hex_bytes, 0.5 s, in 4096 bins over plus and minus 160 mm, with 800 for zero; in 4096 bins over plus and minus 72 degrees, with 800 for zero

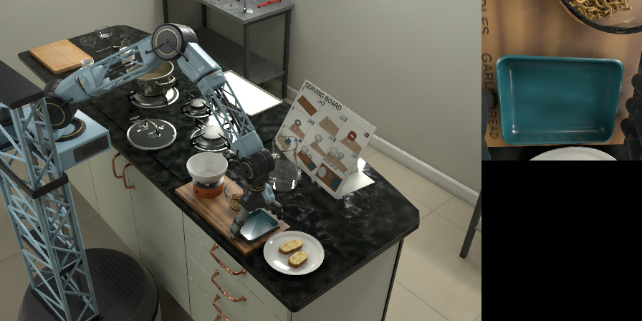R 49 1332 1435, -1 99 13, 78 -8 62, 152, tips 0 -91 176, 30 86 178, 0 87 178, -30 87 178. Base. Camera 1367, 0 60 80, 100 0 0

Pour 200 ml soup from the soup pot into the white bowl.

B4C8944DB83F7CA6DE3398008D480480072F80180072980380072C803800800800
